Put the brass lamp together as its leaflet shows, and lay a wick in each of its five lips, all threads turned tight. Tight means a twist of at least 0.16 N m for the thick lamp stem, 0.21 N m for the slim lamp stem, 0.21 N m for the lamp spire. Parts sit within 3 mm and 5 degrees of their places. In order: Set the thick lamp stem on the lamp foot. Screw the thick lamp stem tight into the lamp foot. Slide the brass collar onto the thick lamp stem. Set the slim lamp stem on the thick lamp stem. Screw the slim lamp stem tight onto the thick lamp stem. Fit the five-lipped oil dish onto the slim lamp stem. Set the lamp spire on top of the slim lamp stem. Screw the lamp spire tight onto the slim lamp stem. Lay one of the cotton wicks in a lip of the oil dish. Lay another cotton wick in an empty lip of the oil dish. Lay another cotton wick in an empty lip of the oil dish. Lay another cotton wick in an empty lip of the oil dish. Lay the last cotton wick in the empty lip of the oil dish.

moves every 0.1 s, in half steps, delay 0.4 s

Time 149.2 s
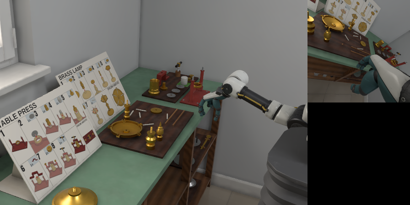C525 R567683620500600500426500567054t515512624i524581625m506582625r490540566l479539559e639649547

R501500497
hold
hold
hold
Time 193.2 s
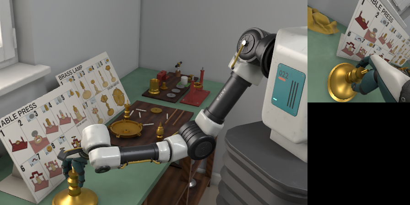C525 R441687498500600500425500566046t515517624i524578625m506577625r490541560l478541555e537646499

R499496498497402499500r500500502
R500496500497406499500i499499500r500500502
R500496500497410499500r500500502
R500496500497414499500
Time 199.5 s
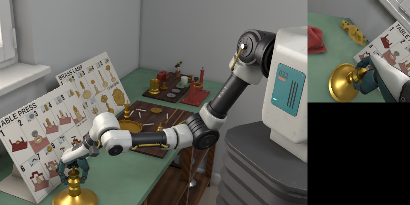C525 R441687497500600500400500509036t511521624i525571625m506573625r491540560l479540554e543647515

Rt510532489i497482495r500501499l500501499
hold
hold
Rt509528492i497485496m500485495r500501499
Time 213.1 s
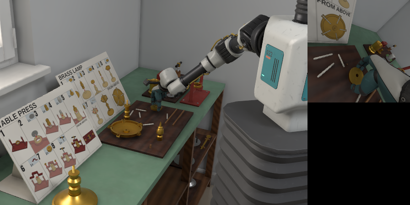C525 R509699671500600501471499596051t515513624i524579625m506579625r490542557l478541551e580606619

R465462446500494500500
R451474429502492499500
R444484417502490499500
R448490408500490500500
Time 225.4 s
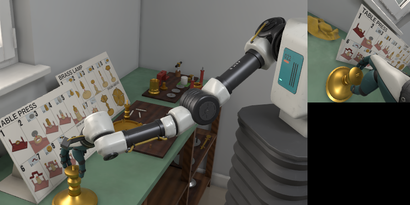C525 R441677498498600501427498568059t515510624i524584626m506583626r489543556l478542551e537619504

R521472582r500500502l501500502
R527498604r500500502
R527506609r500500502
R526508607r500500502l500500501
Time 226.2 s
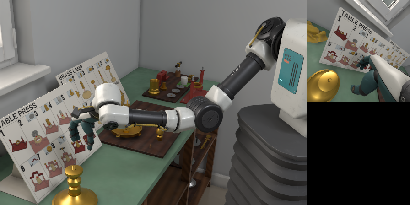C525 R445663519497600501427498568058t515510624i524584625m506583625r490540564l479540558e543631515

R525508605
R525508605
R527506604
R527506604
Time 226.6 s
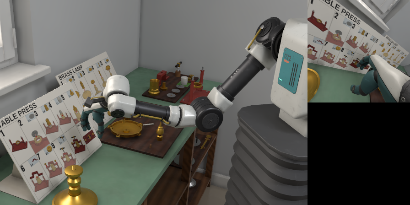C525 R451666542498600500427499568058t515510624i524584625m506583625r490540566l478539560e547639532

R527508604
R526508607501500497500
R527506604
R527506604
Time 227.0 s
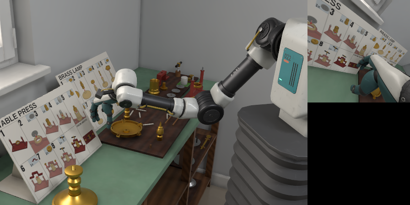C525 R456668566498600500427499568058t515510624i524584625m506583625r490540566l478539560e553641552

R527508604
R526508607
R525508605
R525508605
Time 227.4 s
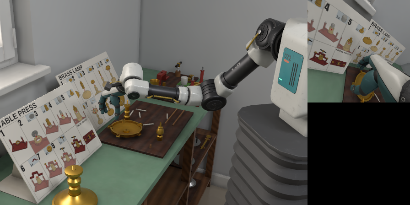C525 R461671589500600500427499568058t515510624i524584625m506583625r490540566l478539560e559637574

R524506604
R525506601
R524506596
R521506582500500500500
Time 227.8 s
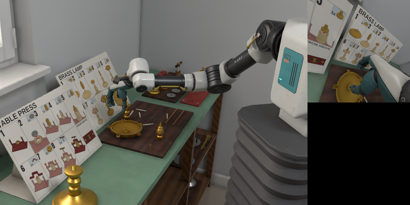C525 R466673612500600500427500568058t515510624i524584625m506583625r490540566l478539560e566628592

R518504568
R513502548
R509500532
R507496517
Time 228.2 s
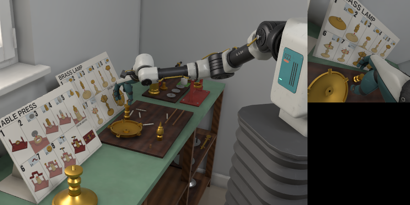C525 R471676634500600500427500568058t515510624i524584625m506583625r490540566l478539560e569618602

hold
hold
hold
hold
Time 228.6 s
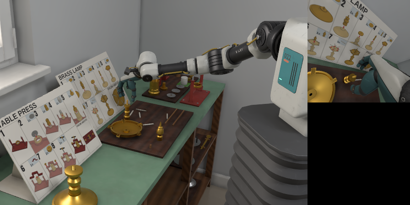C525 R474677646500600500427500568058t515510624i524584625m506583625r490540566l478539560e568615603

hold
R501498497
R500498496
hold
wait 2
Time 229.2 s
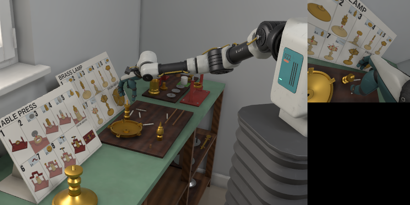C525 R474677647500600500427500568058t515510624i524584625m506583625r490540566l478539560e569615604

R503512496t500505500i500494500m500495500
R503530496
R503540496t500505500
R501538497t500504500i500495500m500495500
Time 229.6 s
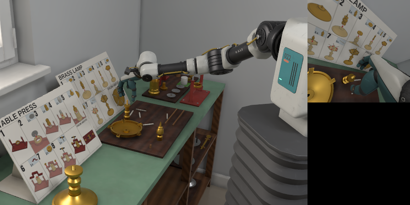C525 R474677647500600500427500568058t515510624i524584625m506583625r490540566l478539560e568615603

R503530496t500504500
R503516496t500499500i500500501m501500500
R503504496t500505500i500498500m500498500r500500499l501500499
Rt500502500i500499500m500499500r500500501l501500500
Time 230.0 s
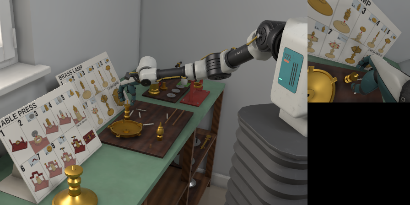C525 R474683647500600500427500568049t515515624i524578625m506578625r490540566l478539560e566619599

Rt500504500i500497500m500498500r500500499
Rt500500499i500499500r500500501
Rt500499500
Rt500499500i500501500
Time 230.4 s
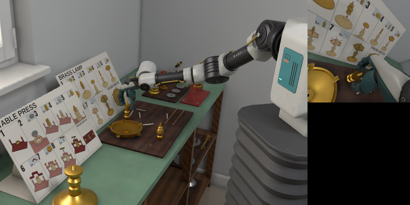C525 R474688647500600500427500568042t515518624i524575625m506575625r490540565l479539559e564622596

R502494499
hold
R503494498
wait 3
Rt500505500i500495500m500496500
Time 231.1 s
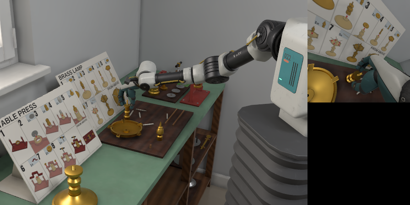C525 R474688647500600500427500568040t515519624i524574625m507574625r490540566l479539560e564622596

hold
Rt500505500i500495500m500496500
Rt500504500i500495500m500496500
Rt500504500i500495500m500496500
Rt500504500i500495500m500496500
Rt500504500i500499500m500495500
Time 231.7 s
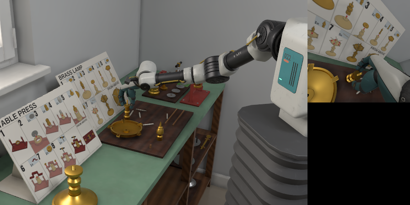C525 R474688647500600500427500568034t515522624i524571625m507571625r490540566l479539560e564621596

Rt500501500i500498500m499500500
Rt501509497i499494498m500497498r500500499l500501499
Rt502518495i498489497m500493497r500500497l500500497
Ri498490497
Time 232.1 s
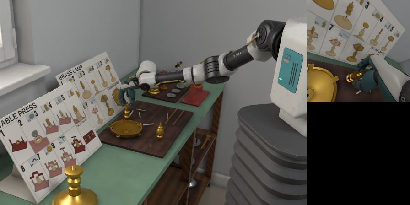C525 R474688647500600500427500568026t515526625i524567626m507567625r490540566l479539560e564621596

Rr500500497l501500497
Ri499490497m499493497r500500497l501501497
hold
Rr500500497l500500498
Rt501517495m500493498r500500497l500500498
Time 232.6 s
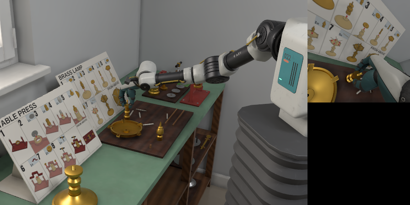C525 R474688647500600500427500568023t515528624i524566626m506566625r490540563l479539557e564621596

hold
R502484499
R502464499r500501498l500501498
R500444488500496500500t502518495i498490497m500492497
R498432471500488500500t502520494i498488497m500491497
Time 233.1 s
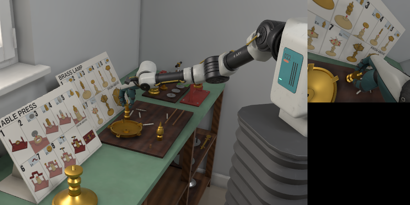C525 R474688647500600500427500568023t515528624i524565625m506566624r490540560l479540554e564621596

R496442452500476500500t503522492i498487496m500490496r499501499l500501499
R492460433500468500500t503523492
R492476424499464498500r499502499
R489478424499462498500
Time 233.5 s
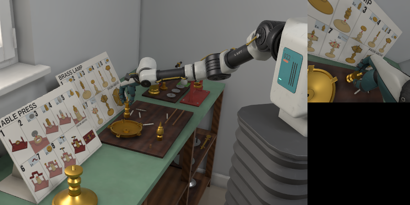C525 R474682647500600500426500567023t515528624i524565625m506566625r490541557l479541552e567618600

R489478424500462500500
R491478423500462500500
R492478424498462501500
R490478425498462501500
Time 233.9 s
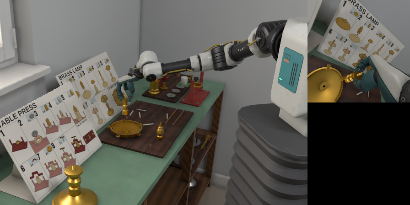C525 R472674634500600500413500550022t515528624i525565626m506566625r490542556l478541551e573611607

R490478425500462500500
R491478423500462500500
R491478423500462500500
R489478424497462499500
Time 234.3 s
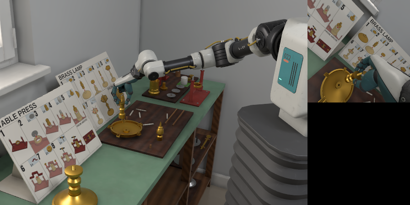C525 R469671618500600500403500523022t515528624i525565626m506566625r490543556l478542551e574608609

R489478424497462499500
R489476424500462500500
R492478424500462500500
R491480423500462500500
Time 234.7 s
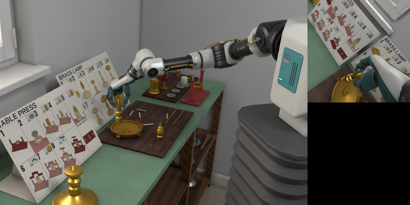C525 R467667602500600501400500495022t515528624i525565626m506566625r490543556l478542551e572610607

R489480424500462500500
R490478425500462500500
R489478424498462501500
R490478425498462501500
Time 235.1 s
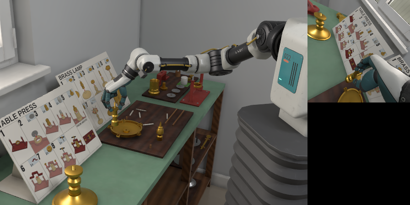C525 R465663585500600500406500467022t515528624i525565626m506566625r490543556l478542551e567617602

R492478424500462500500
R492478424500462500500
R490478425500462500500
R490478425500462500500
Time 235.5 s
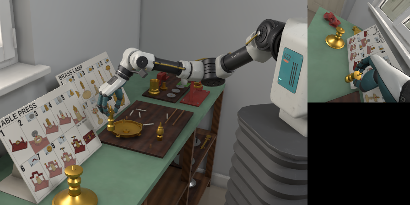C525 R462660569500600500419500441022t515528624i525565626m506566625r490543556l478542551e559624591

R492478424500464500500
R491478423500464500500
R492478424500462500500
R492478424500462500500
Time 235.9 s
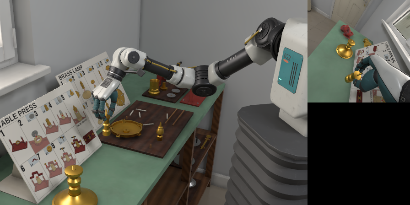C525 R460656553500600500439500421022t515528624i525565626m506566625r490543556l478542551e549628577

R492478429500464500500t504522493i497486496
R493480435500468500500
R495482443500472500500
R498484455500478500500
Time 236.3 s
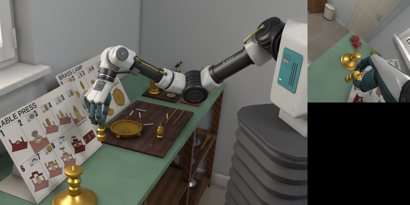C525 R457653537500600500464500407022t515528624i525565626m506566625r490543556l478542551e539627562

R498486471500486500500
R500492488
hold
hold
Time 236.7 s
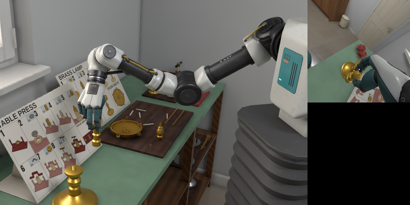C525 R455650523501600500488500401022t516528624i524565626m506565625r490543556l478542551e531622547

hold
hold
R503494498 B500499501
B504495511
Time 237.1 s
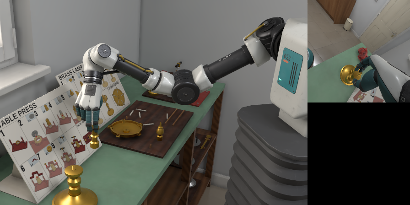C525 R454649519501600500494500400022t516528624i524565626m506565625r490543556l478542551e529620544

B511489528
B517483544
B520480551
Rt501523492 B518481547
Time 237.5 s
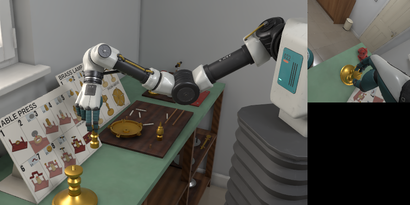C525 R454649519501600500494500400022t516528624i524565626m506565625r490543556l478542551e529620544

B513486534
B506494515
hold
hold
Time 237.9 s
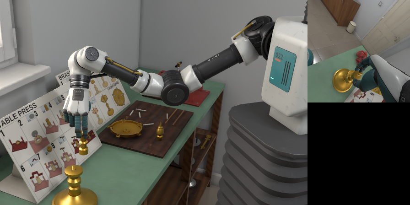C525 R447648508500600500503500400022t516528624i524565626m506565625r490543556l478542551e515620538

hold
hold
hold
hold
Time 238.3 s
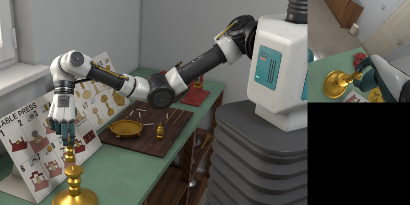C525 R439649497501600500512500401022t515528624i524565626m506565625r490543556l478542551e509621535

hold
hold
hold
hold
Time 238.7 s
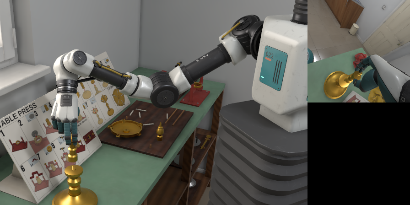C525 R440649498501600500511500401022t515528624i524565626m506565625r490543556l478542551e509620535

R506502499
R507510501497498499500
R507512501
R505508502500500500500
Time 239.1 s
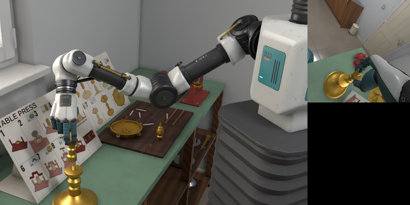C525 R440649498501600500511500401022t515528624i524565626m506565625r490543556l478542551e509620535

hold
hold
R503494498
hold
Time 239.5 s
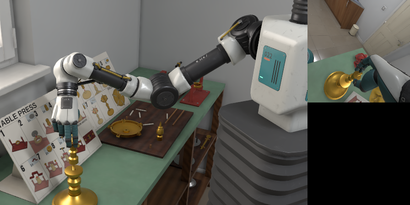C525 R441651498501600499512499401022t515528624i524565626m506565625r490543556l478542551e510621536

hold
R502496499
hold
R503500498
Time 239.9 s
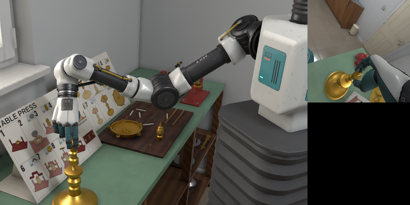C525 R441652498501600499512499401022t515528624i524565626m506565625r490543556l478542551e510622536

R503502498
R503506498
R502506499
R503506498t503522493i497485495
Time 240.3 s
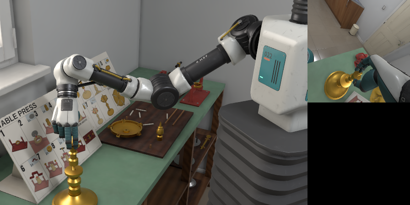C525 R441652498501600499512499401022t515528624i524565626m506565625r490543556l478542551e510622535

R503506498
R504506500
R503506501
R502502499
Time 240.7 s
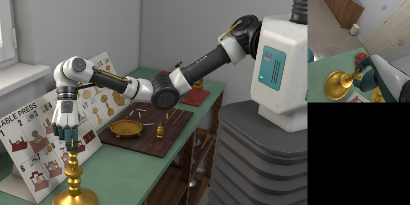C525 R441655497501600499512499401022t515528624i524565626m506565625r490543556l478542551e510622535

R504494500
hold
R503494498
hold
